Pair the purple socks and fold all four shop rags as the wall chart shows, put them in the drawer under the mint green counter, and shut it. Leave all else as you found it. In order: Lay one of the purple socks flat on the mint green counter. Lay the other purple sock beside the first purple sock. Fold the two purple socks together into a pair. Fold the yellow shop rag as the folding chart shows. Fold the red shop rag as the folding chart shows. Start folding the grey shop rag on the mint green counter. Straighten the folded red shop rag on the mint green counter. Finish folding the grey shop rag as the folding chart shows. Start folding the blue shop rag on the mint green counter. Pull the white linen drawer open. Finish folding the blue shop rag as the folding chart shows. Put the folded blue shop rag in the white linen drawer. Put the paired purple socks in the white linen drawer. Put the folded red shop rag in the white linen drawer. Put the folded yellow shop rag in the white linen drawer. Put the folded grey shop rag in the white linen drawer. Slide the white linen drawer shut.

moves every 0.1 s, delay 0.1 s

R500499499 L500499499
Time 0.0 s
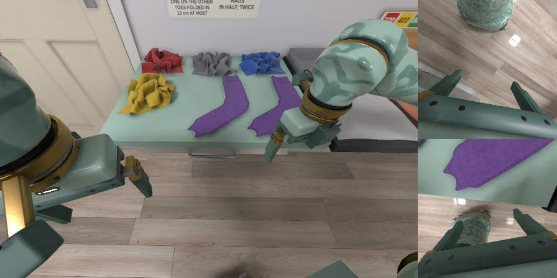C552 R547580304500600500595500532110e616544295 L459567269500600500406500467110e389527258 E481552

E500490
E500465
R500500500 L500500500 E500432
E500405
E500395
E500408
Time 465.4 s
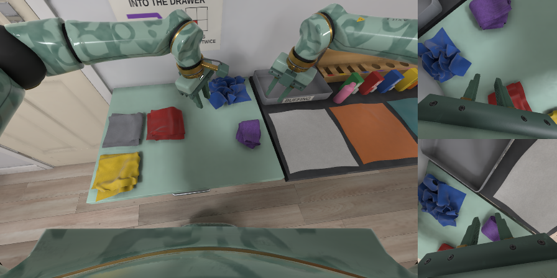C560 R553600350486599506582515444034e607532293 L492602343517598507445516418033e419538306 E500560

R485509520500498494500 L500508504500494498500
R483512525501498493500 L500510505500492498500
R483515526501498493500 L500510505499491498500
R485517525501498493500 L500509505499491498500
R488519521501498494500 L501508504500492498500
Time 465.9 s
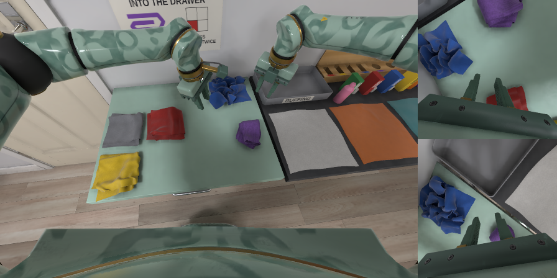C560 R546605360496600506584507447034e592534302 L493606345519598509456516412033e419541306 E500560

R491522518501498496500 L502508504500492497500
R493525516501499497500 L504507503500492497500
R495526515501499497500 L504507503500492497500
R496522512 L503504503500494498500
R497515508 L502503502500496499500
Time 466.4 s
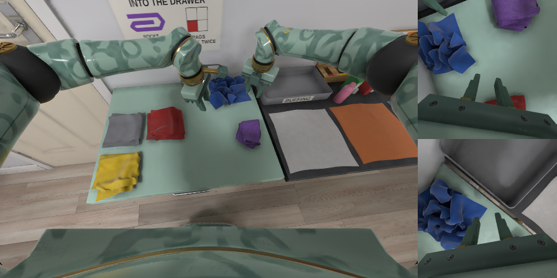C560 R541617370503600506586501449034e575542307 L494611347522597511470518406033e420545305 E500560

R498508503501500499500
hold
R500500500
hold
hold
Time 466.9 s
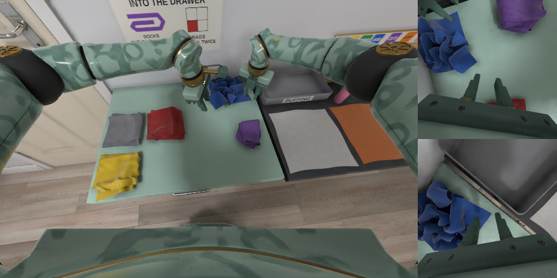C560 R541622372505600507586500449034e571545308 L494612348522597512473518405033e420546305 E500560

R499502500
R498505500
R498508500
R499510500
R499510500
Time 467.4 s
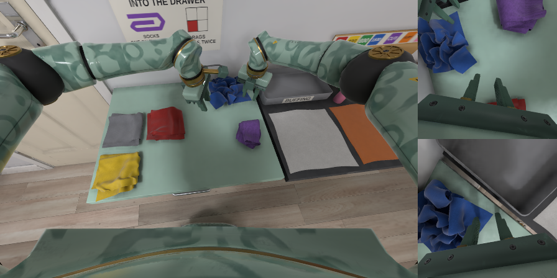C560 R540624373504600507586500449034e569547308 L494612348522597512473518405033e420546305 E500560

R499508500
R500504500
R500503499
hold
hold
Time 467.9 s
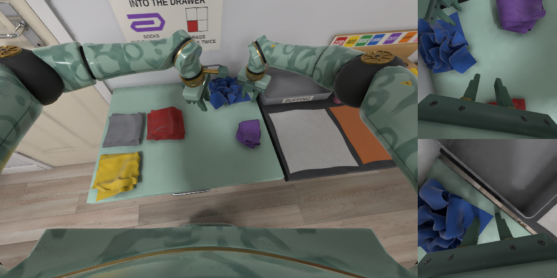C560 R540627373504600507586500449034e568549308 L494612348522597512473518405033e420546306 E500560

R500503499500500500494
hold
hold
hold
R501503499500500499492
hold
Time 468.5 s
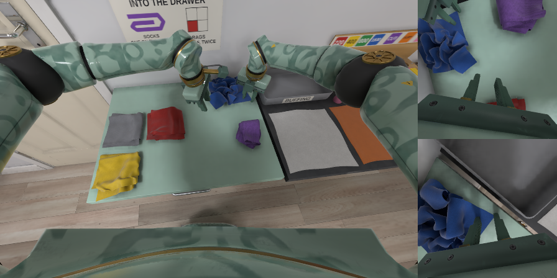C560 R540626373504600508586501449028e568549308 L494611348522597512473518405033e420546306 E500560

R501503499499500499495
hold
hold
R501503499500499499495
hold
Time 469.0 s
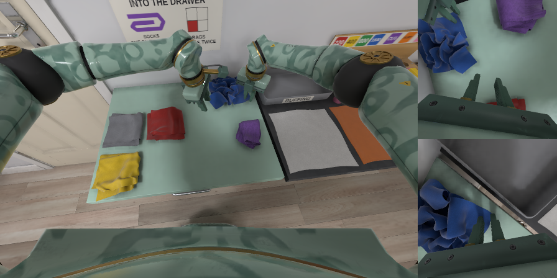C560 R540626373504600507586500449015e568549308 L494611348522597512473518405033e420546306 E500560

R502503498500500500496
hold
R501503499500500499495
R501503499500500499500
hold
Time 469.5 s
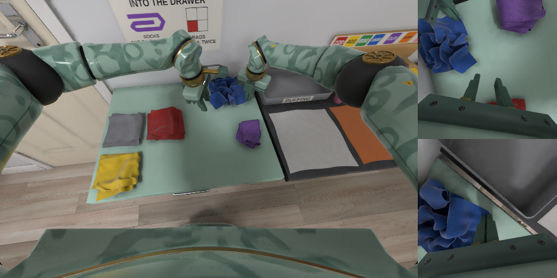C560 R540626373504600508586501449001e568549308 L494611348522597512473518405033e420546306 E500560

hold
hold
hold
R501498499500502503500
R502493498500505507500
R502488498499508511500
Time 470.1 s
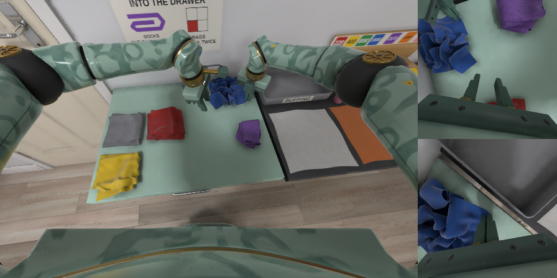C560 R540626373503600508586501448001e569549308 L494611348522597512473518405033e420546306 E500560

R502485497499510514500
R502488496498510514500 L500500500
R503491496497510512500 L501501501
R504493496496512512500 L503501503499499501500
R505494496496513512500 L503501504
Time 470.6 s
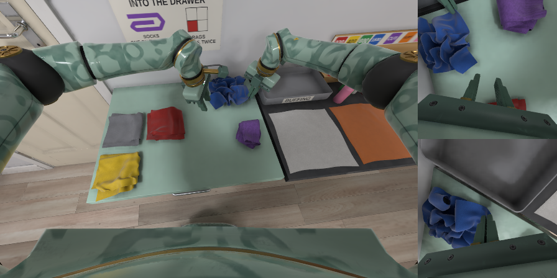C560 R541620371483598506574517435001e580548305 L495612348522597512473518405033e421546306 E500560

R506495496495514512500 L504501505499499502500
R505495495494514512500 L505503506499499502500
R505494496494513512500 L506503508499499502500
R506495496494513511500 L506504508499499503500
R506496496493513510500 L507504508499499504500
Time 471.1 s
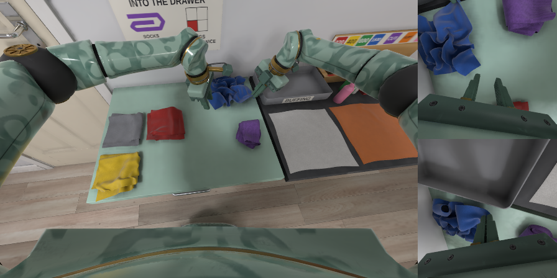C560 R543617370463593503552523418001e589550302 L497613352519598510475515404033e427546307 E500560

R505496496493511509500 L507504508499499504500
R505497496494509508500 L507505509499499504500
R504498496495508506500 L507505509499499504500
R503498497497506504500 L507505508499500504500
R502498498498504503500 L507506507499500505500
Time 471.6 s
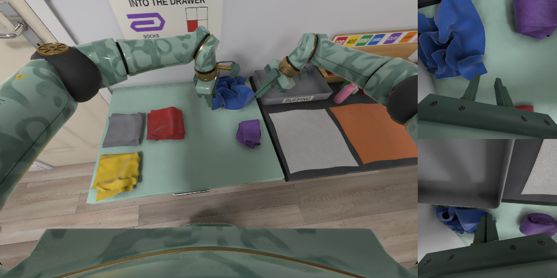C560 R546616368450587501532520407001e593552300 L500616356512599508476510404033e439546307 E500560

R500499499 L507509507498500507500
L508511508498500509500
L507512508498500509500
L506509505499499508500
L503504501500499505500
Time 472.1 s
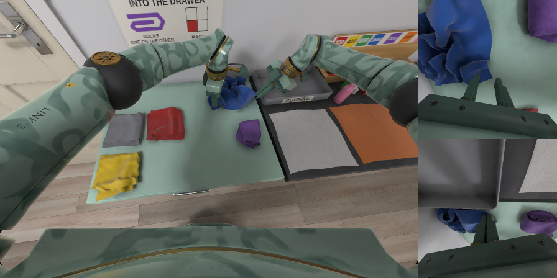C560 R547615368448585501528519406001e594553299 L504621361499600503474503403033e460548304 E500560

hold
hold
L500500500
hold
hold
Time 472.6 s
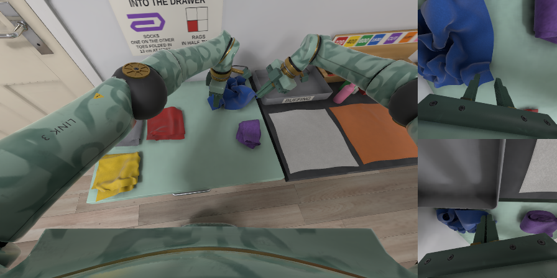C560 R547615368448585501528519406001e594553299 L505622361495600503475502403033e468550301 E500560

L497503499500503500500
L494506499500506500500
L492509498501507500500
L492511498501507500500
L495512499
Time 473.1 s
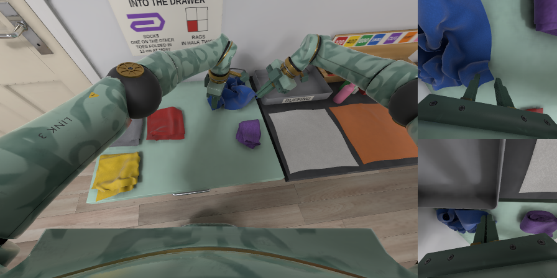C560 R547615368448585501528519406001e594553299 L503624361495600504469502405033e464551302 E500560

L498511500500502500500
L500508500
L500506499
hold
hold
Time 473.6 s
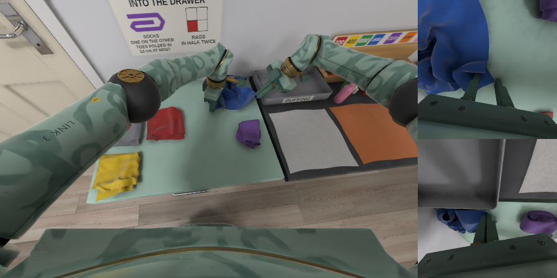C560 R547615368448585501528519406001e594553299 L501629361495600504465502407033e464553302 E500560

L500502500500500500503
L500502499500500500503
L500502499500500500497
hold
hold
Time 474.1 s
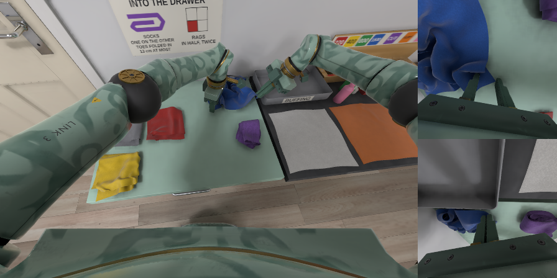C560 R547615368448585501528519406001e594553299 L501629361495600504464502407034e465553302 E500560

hold
L500502500500499500495
hold
hold
hold
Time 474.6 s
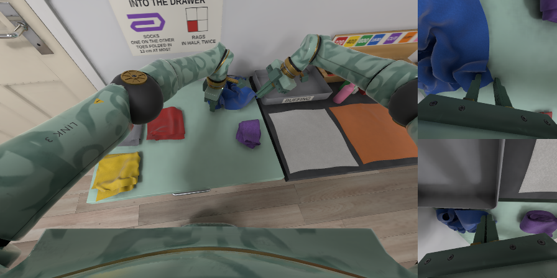C560 R547615368448585501528519406001e594553299 L501629361494600504465502406028e465554301 E500560

L500502500501500500493
hold
hold
hold
L500502499500500499495
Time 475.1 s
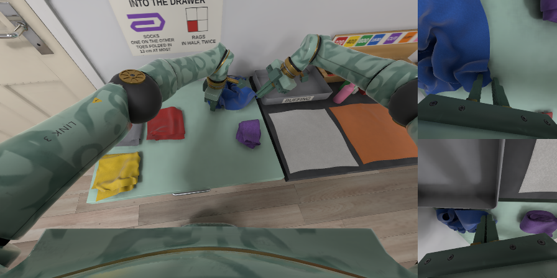C560 R547615368448585501528519406001e594553299 L502629361494600505465503406021e465553302 E500560

hold
hold
hold
L500502500500500500494
hold
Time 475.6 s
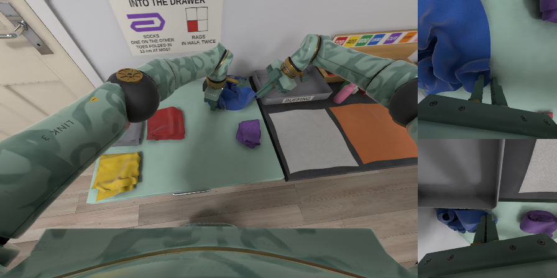C560 R547615368448585501528519406001e594553299 L502629361495600505465503406016e463553302 E500560

hold
hold
L500502499500500500497
hold
L499502499500500500503
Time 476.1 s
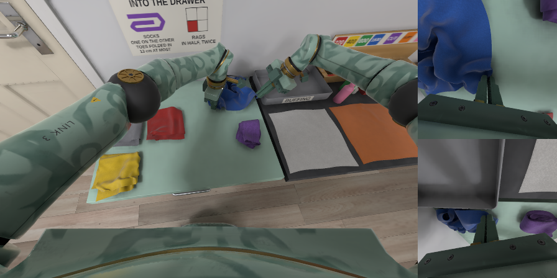C560 R547615368448585501528519406001e594553299 L502629361495600505465503406005e464553302 E500560

hold
L500502499500500500495
hold
hold
hold
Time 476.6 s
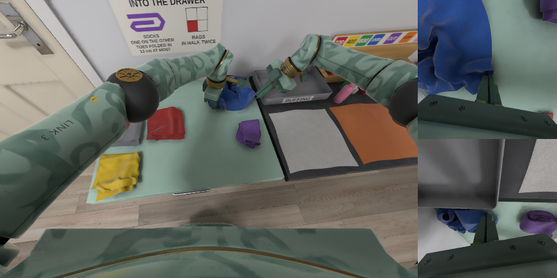C560 R547615368448585501528519406001e594553299 L502629361495600505465503406001e463553302 E500560

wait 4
R499498500499501499500 L499500499499499498500
R499496499499501498500 L498496498499498495500
R498494498498502496500 L496490498500496493500
R497493497498503496500 L494485497500494491500
R497493497498503496500 L494484497500493490500
R498494496498503496500 L493486497500493491500
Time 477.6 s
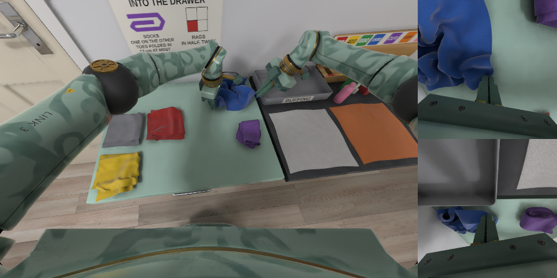C560 R546613367452588501526515405001e594551299 L500626360504600505471506405001e451551305 E500560

R497494496498503496500 L491486497500492491500
R496493496497504496500 L489485496499491491500
R497493496497504496500 L488483496499490490500
R497492496497504496500 L489482496498490491500
R498491496498504496500 L490480496498490492500
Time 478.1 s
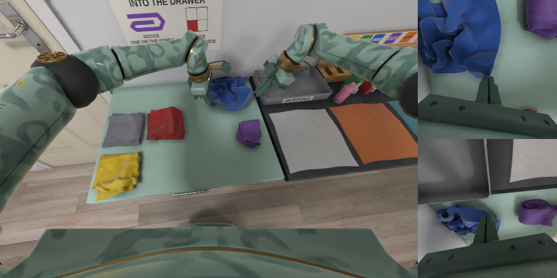C560 R544611365458591499521509403001e594547300 L496618358520598507487509401001e433549307 E500560

R499488495498504497500 L491476495498490493500
R499479495497504497500 L492469495496490493500
R500468495496503497500 L493462494495490494500
R501458495496503497500 L494455494495492496500
R501452494497503498500 L495451493495494497500
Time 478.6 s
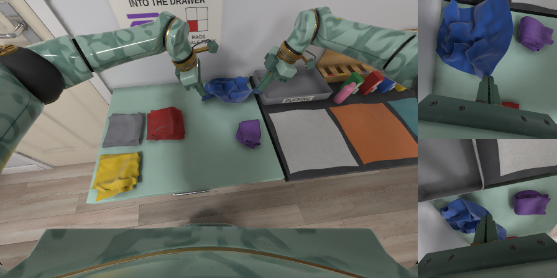C560 R544601363464593498515503401001e595541300 L491604356531595507507505400001e419545305 E500560

R500450493498501499500 L496449492497496498500
R499450492 L497449490
R499451491499500500500 L497451490
R500452490 L498453489499501500500
R499453490 L497454488
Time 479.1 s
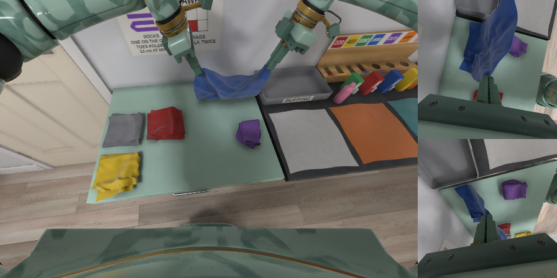C560 R544576359466594496513500401001e598527299 L489578353534594505514501401001e414532304 E500560

R498453489 L496454487
R496454487 L495454486
R495456485 L495457484e496480495
R494466484 L494467483
R492476482 L492476481
